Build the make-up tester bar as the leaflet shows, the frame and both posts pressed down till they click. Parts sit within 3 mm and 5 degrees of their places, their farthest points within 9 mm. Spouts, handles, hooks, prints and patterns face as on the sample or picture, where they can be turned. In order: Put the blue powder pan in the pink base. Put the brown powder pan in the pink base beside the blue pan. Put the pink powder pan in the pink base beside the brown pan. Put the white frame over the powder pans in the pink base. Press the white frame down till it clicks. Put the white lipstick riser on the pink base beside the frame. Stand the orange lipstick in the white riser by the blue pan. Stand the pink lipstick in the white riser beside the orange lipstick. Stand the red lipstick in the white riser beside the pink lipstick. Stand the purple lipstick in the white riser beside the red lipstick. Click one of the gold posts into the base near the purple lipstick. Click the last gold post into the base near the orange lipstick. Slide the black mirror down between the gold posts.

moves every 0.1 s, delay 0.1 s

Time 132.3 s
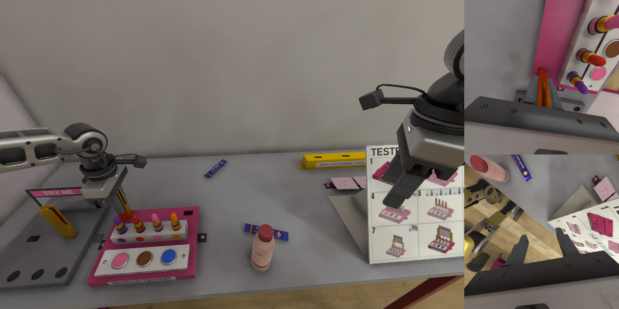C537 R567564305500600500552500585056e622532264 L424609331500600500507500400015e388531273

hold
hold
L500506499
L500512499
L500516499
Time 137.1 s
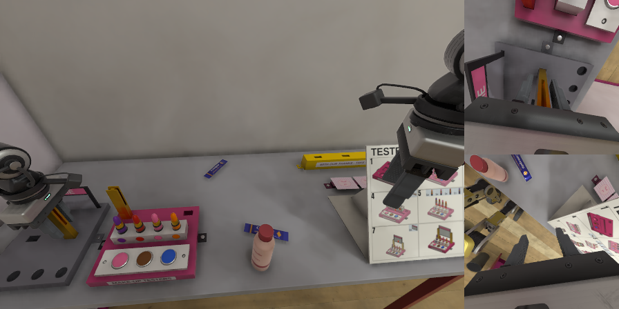C537 R567564305500600500552500585056e622532264 L393610317500600500507500400035e374531251

hold
hold
hold
L500493500
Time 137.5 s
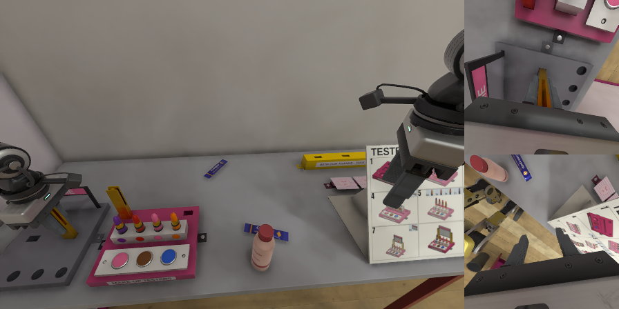C537 R567564305500600500552500585056e622532264 L393610317500600500507500400015e374531251

L500481500
L501467501
L502456501
L507450501
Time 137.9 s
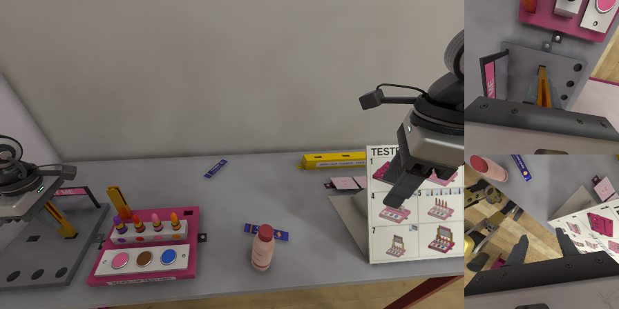C537 R567564305500600500552500585056e622532264 L394599317500600500507500400015e373528249

L512450502
L521453505e506482509
L530459507e509480514
L538468509
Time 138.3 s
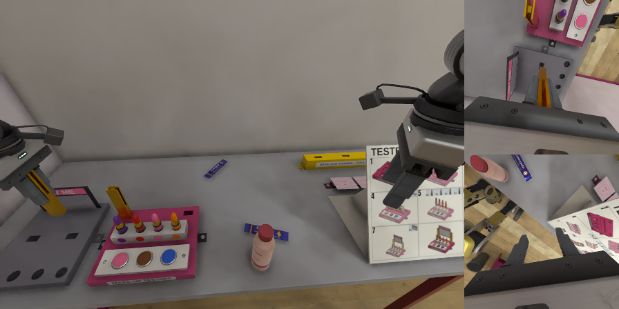C537 R567564305500600500552500585056e622532264 L401578318500600500507500400015e376520252

L544477511
L548486512
L551494512
L551499512
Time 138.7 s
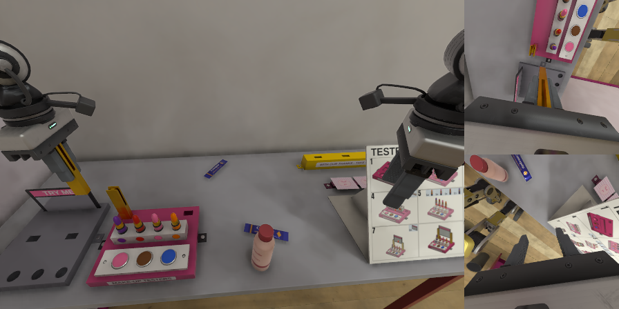C537 R567564305500600500552500585056e622532264 L421569323500600500507500400015e384515264

L551500512
L551502513e529492529
L551506513e532493528
L548513511
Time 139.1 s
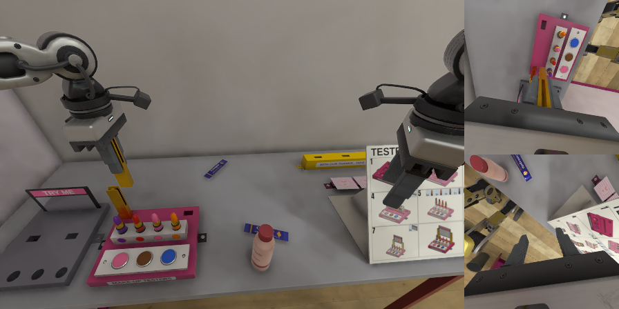C537 R567564305500600500552500585056e622533264 L443570328500600500507500400015e397512277

L544522511
L538531510
L530540507
L520544505
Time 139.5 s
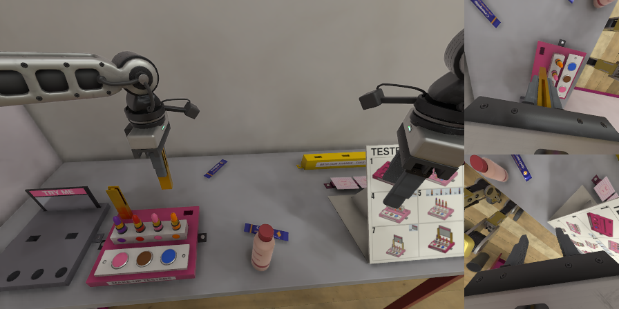C537 R567563305500600500552500585056e622532264 L462581333500600500507500400015e409517287

L512544503
L506538501
L502528500
L500516500
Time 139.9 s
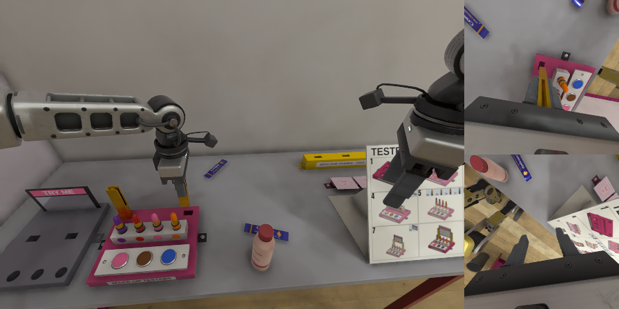C537 R567563305500600500552500585056e622532264 L467599334500600500507500400015e413526290

L500506500
L500501500
hold
hold
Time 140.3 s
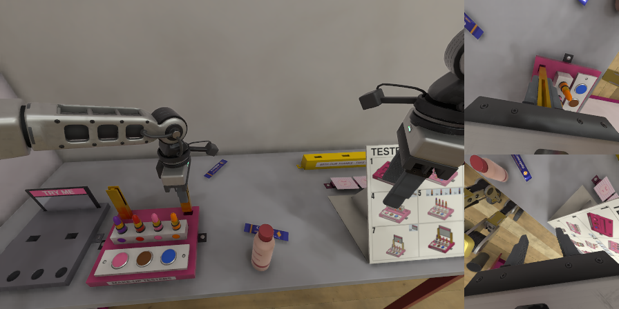C537 R567563305500600500552500585056e622532264 L467601334500600500507500400015e413526290

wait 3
L500504500
L500509500
L500510500
L500507501
L500507500
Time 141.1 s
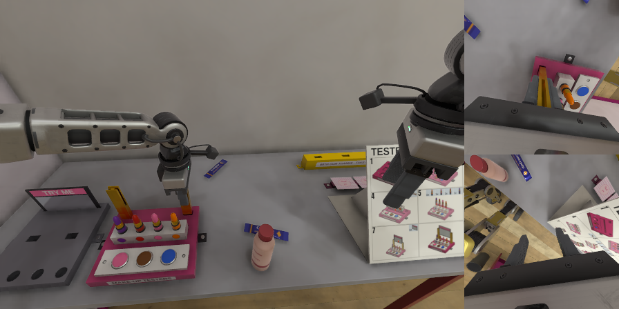C537 R567563305500600500552500585056e622532264 L467605334500600500507500400015e413528291

L500509500
L500510500
L500508500
L500504500
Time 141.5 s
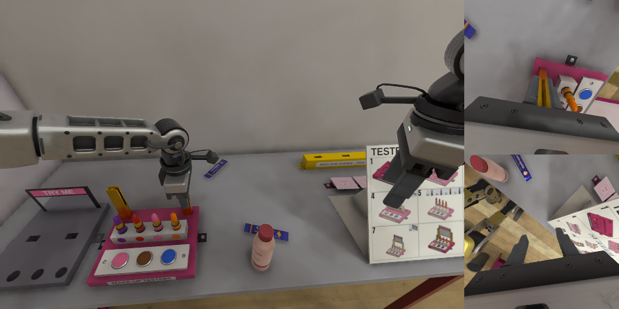C537 R567563305500600500552500585056e622532264 L467609334500600500507500400015e414530291

L500502500
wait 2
L500507500
L500512500
L500516500
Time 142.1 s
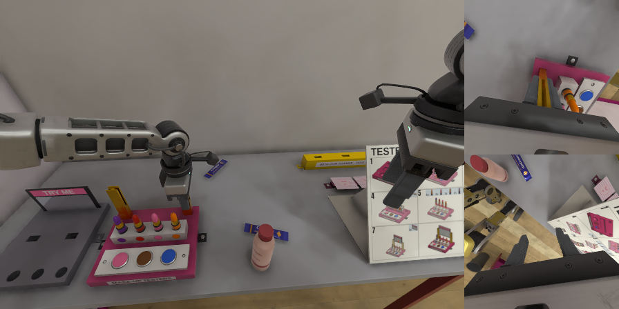C537 R567563305500600500552500585056e622532265 L467609334500600500507500400015e414531292

L500519500
L499521500
L499521500
hold
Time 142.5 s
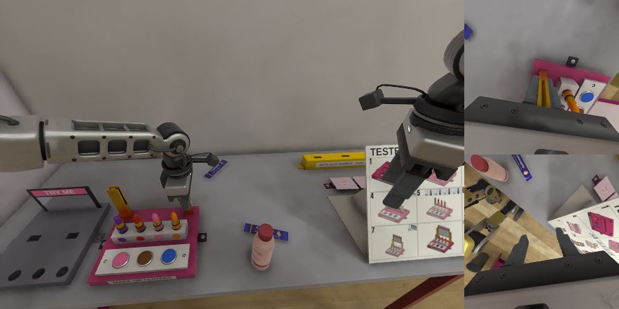C537 R567564305500600500552500585056e622533265 L467610335501600500507500400015e414532292

L499520500
L499514500
L499507500
L499502500
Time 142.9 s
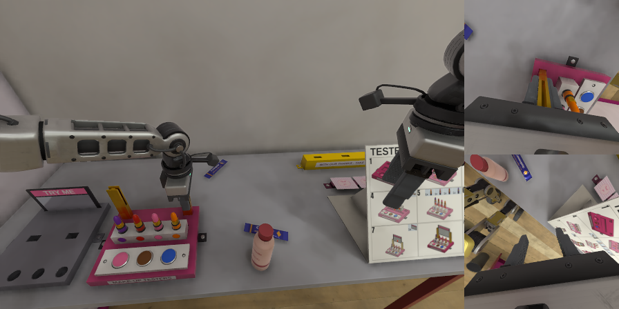C537 R567564305500600500552500585056e622533265 L467610334501600500507500400015e414531291

L499497500
L499495500
hold
L500494500
hold
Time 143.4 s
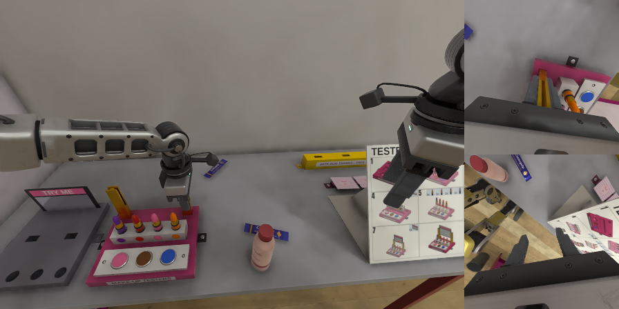C537 R567563305500600500552500585056e622532264 L467610334501600500507500400015e414531291

hold
L499494500500500501516
hold
hold
hold
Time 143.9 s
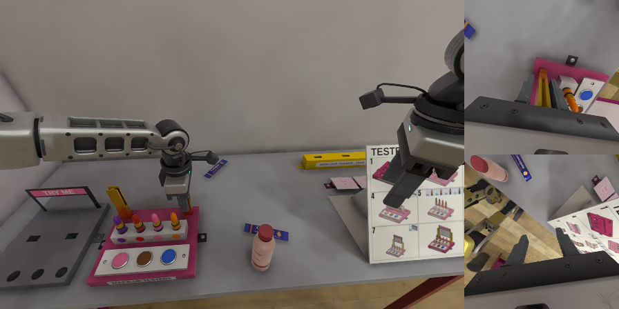C537 R567563305500600500552500585056e622532265 L467608334500600500507500400031e414530291

L500494500
L500480500
L500465500
L500454500e497474495
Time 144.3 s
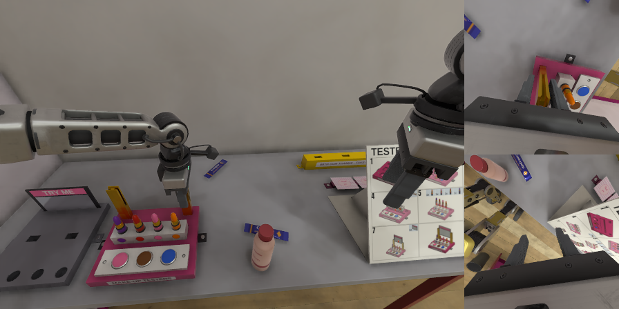C537 R567563305500600500552500585056e622532264 L467600334500600500507500400031e413526290

L495450500
L486452500
L472465501
L457482502
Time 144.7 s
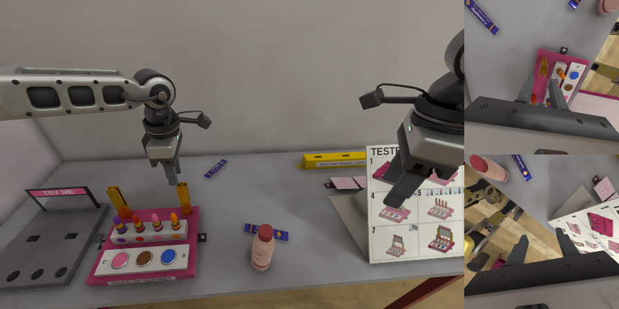C537 R567563305500600500552500585056e622532265 L460580334500600500507500400031e407516286

L447495502
L445501502
L445503503
L445504503
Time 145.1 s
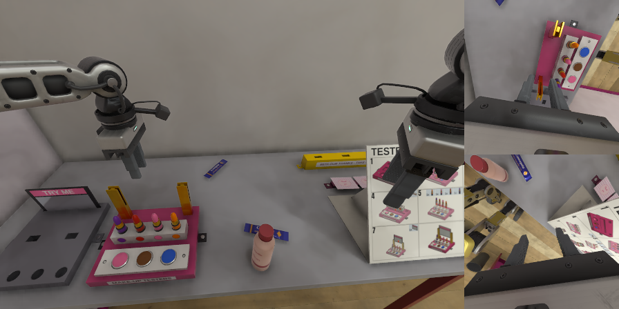C537 R567563305500600500552500585056e622532264 L437579335500600500507500400031e395518277

L445504503
L446503502
L446503502e486503485
L446503503e489502487
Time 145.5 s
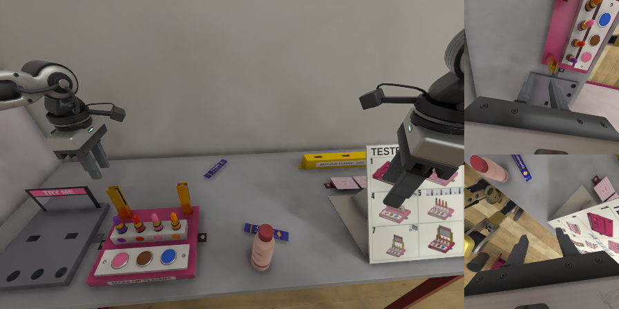C537 R567563305500600500552500585056e622532264 L412581336500600500507500400031e387520269

L446503503
L446505502
L449510503
L455517503
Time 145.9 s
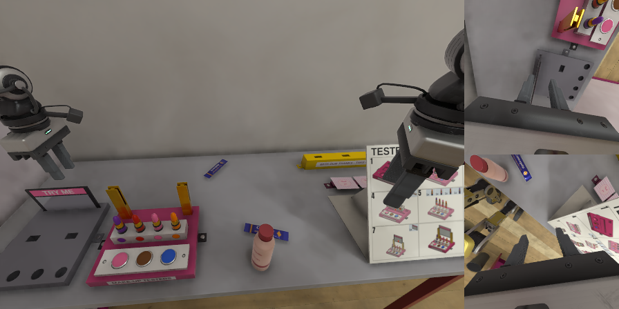C537 R567563305500600500552500585056e622532264 L389583338500600500507500400031e383523266

L469522502
L485522501
L495516500
L499507500
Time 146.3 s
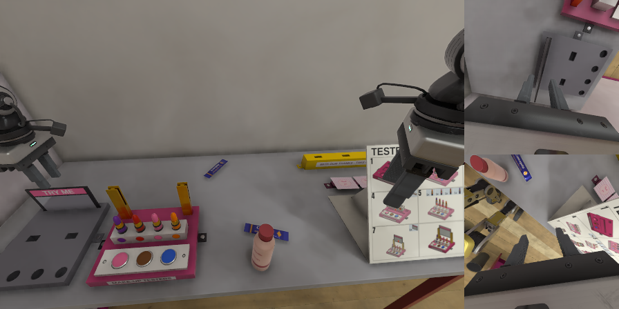C537 R567563305500600500552500585056e622532264 L380592338500600500507500400031e383527267

hold
hold
hold
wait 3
L501508500
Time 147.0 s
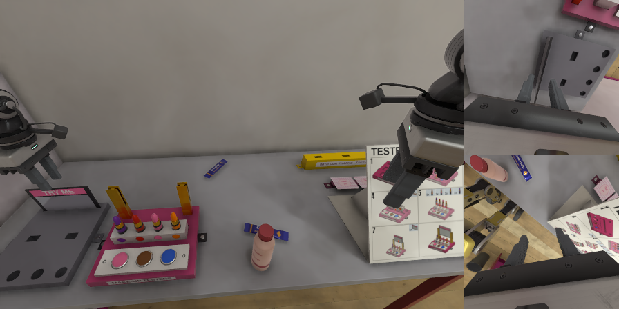C537 R567563305500600500552500585056e622532264 L380592338500600500507500400031e383528267

L501516500
L500520500
L500521500
L500517500
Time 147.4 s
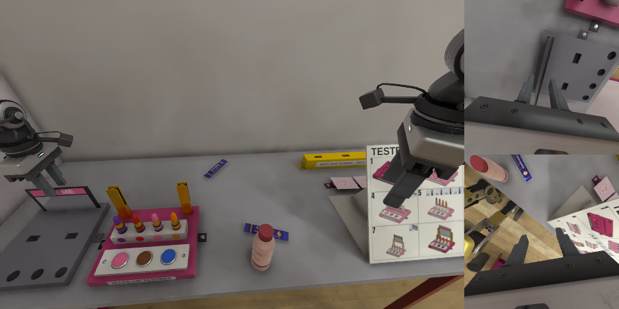C537 R567563305500600500552500585056e622532264 L380600338500600500507500400031e384531268

L500512500
L500506500
hold
hold
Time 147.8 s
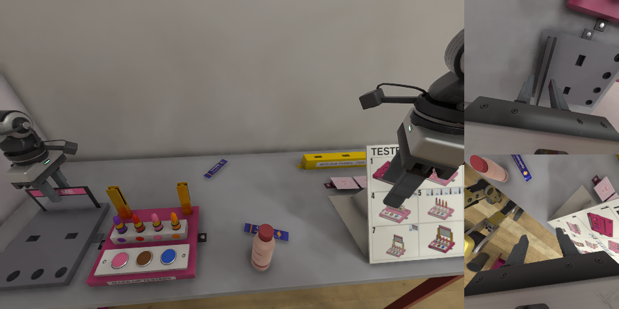C537 R567563305500600500552500585056e622532264 L380603338500600500507500400031e384532268

L500500500500500499470
hold
hold
hold
L500498500
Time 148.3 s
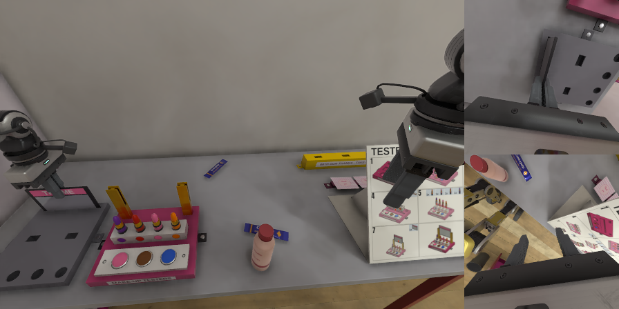C537 R567563305500600500552500585056e622532264 L380603338501600500507500400004e384533268

L500488500
L500475500
L501462499
L505454499e499478495
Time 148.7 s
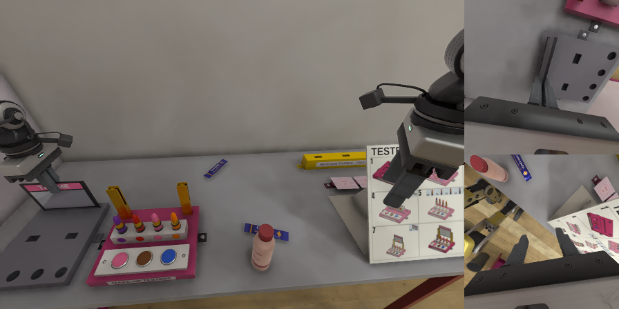C537 R567563305500600500552500585056e622532264 L380594338501600500507500400004e383529267

L512451499
L519453499
L528459498
L535465497
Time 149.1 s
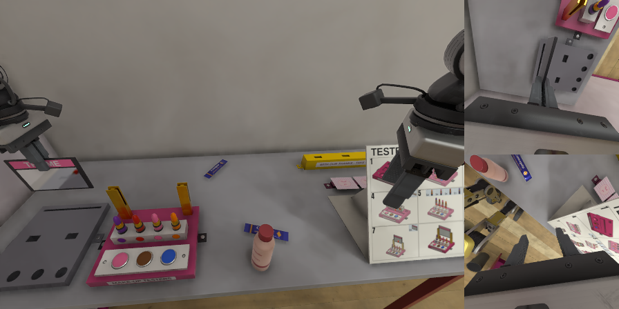C537 R567564305500600500552500585056e622532264 L388574337500600500507500400004e384520265

L541472497
L545478497
L547484496
L549488496500500500500
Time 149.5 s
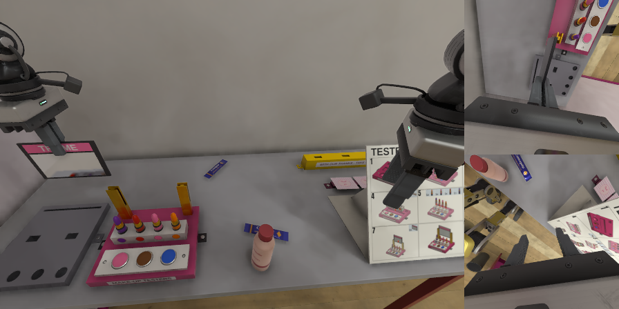C537 R567564305500600500552500585056e622532264 L408563336500600500507500400004e386515267

L549490495e513488511
L549490496
L550491496
L549495496
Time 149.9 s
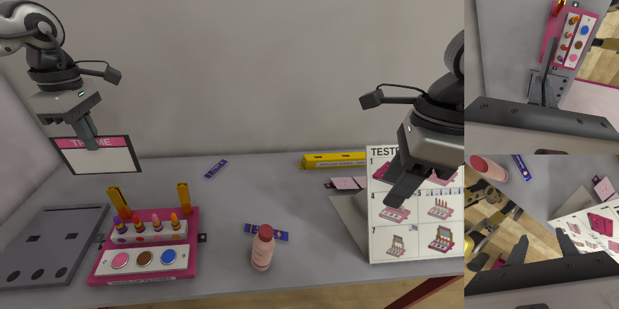C537 R567564305500600500552500585056e622532264 L430559334500600500507500400004e393510272

L544503496
L536512497
L521516498
L508516500
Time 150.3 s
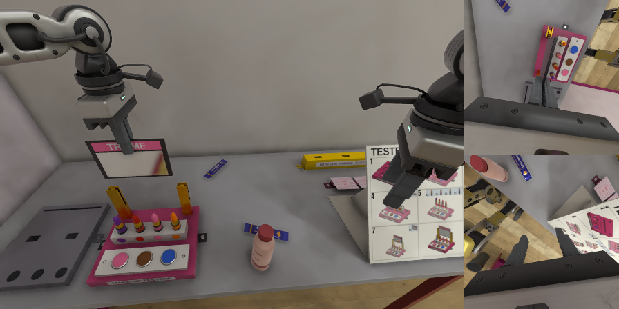C537 R567564305500600500552500585056e622532264 L445563332500600500507500400004e398510277

L501510500
L500503500
hold
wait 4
L501504499
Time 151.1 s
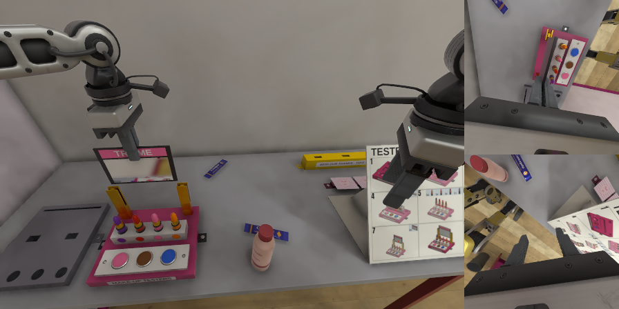C537 R567564305500600500552500585056e622532264 L445566332500600500507500400004e398511278

L502508498500500499500
L501509499
L500508500
L500511500
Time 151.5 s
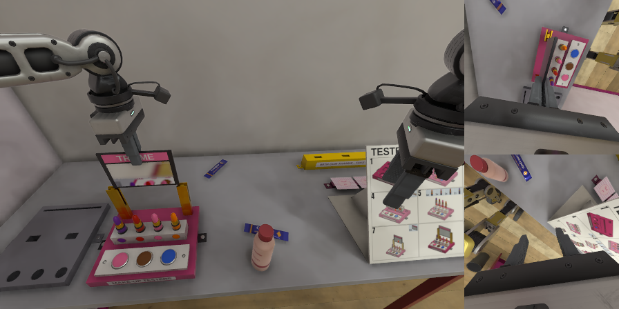C537 R567564305500600500552500585056e622532264 L446570332501600500507500400004e398513278

L500515500
L499520499
L500522499
L500523499
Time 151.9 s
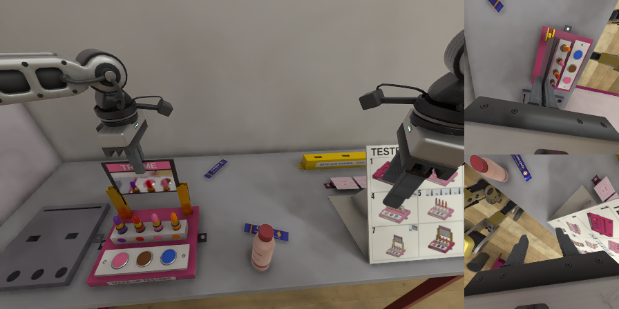C537 R567564305500600500552500585056e622532264 L446578332501600501507501400004e397516278

L500523499e500507502
L500518499e501505502
L500511499e501504502
L500505499e500503501
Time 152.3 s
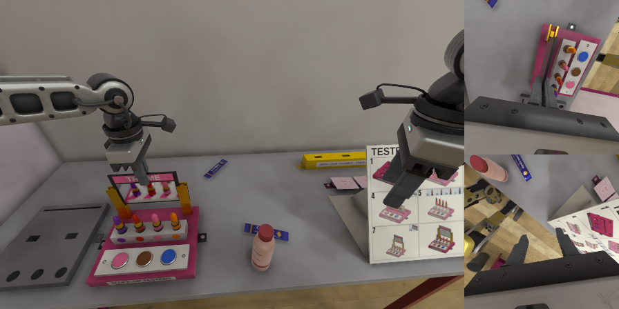C537 R567563305500600500552500585056e622532264 L446586332501600501507501400004e397519279

hold
hold
L500500499499501500540
L500500499499501500540
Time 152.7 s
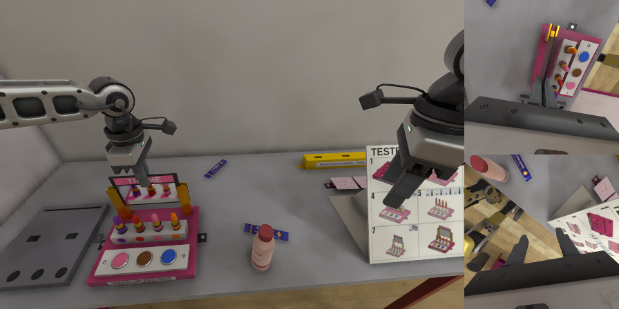C537 R567564305500600500552500585056e622532264 L446586332501600500507500400009e397519279

L500500499500500500540
L500499500500500500540
L500499500500500500540
L500500500500500500532
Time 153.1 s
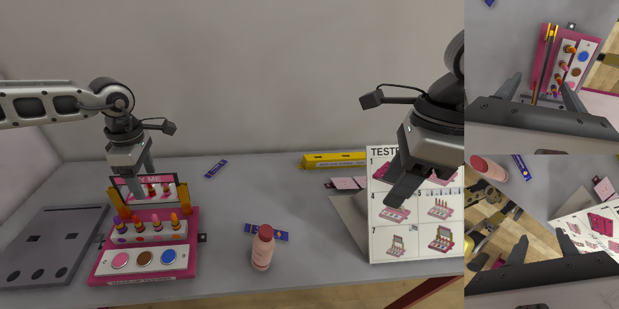C537 R567564305500600500552500585056e622532264 L446586332501600500506500400089e397519279

L500500500
hold
L500498501
L500490501
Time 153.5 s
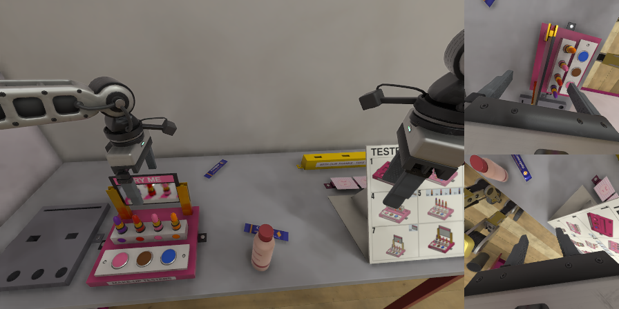C537 R567564305500600500552500585056e622532264 L446586332501600500507500400110e397519279

L500479499
L497469495
L493465490
L486470480
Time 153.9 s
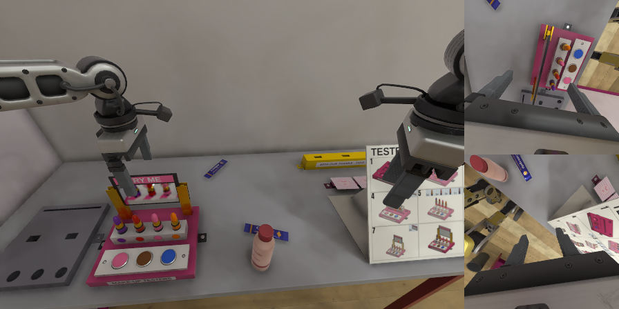C537 R567564305500600500552500585056e622532264 L444574330501600500507500400110e395514276

L479479471
L478486469
L481491473
L485494480
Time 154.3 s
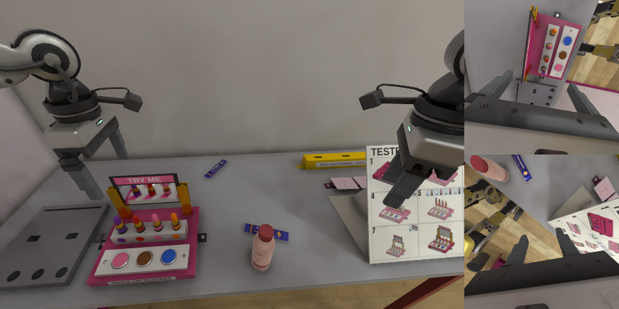C537 R567564305500600500552500585056e622532264 L436567317501600500507500400110e385513265

L490496487e491498486
L495498493
hold
hold
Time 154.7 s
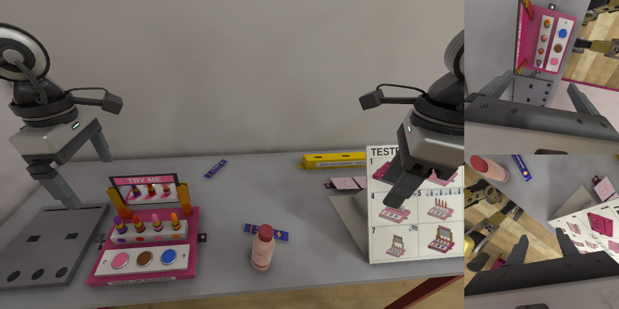C537 R567564305500600500552500585056e622532264 L433565314501600500506500400110e383512261

hold
hold
hold
hold
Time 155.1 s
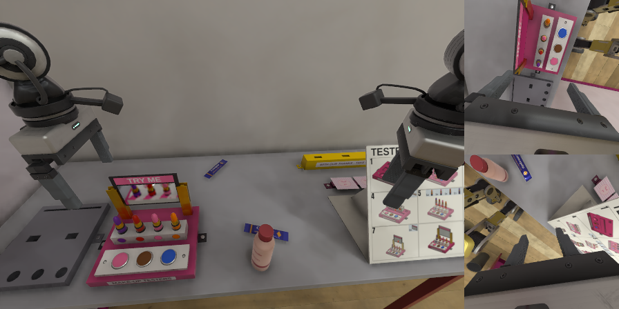C537 R567564305500600500552500585056e622532264 L433565314501600500506500400110e383512261

hold
hold
hold
hold
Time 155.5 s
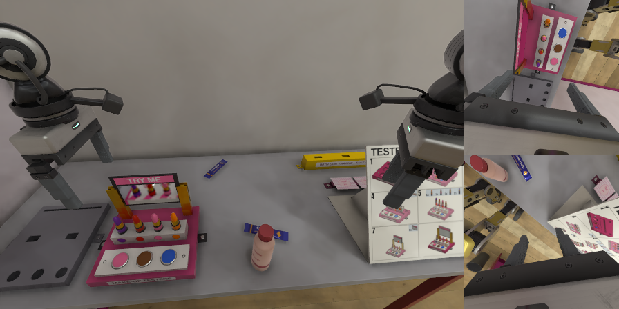C537 R567564305500600500552500585056e622532264 L433566314501600500507500400110e383512261

done
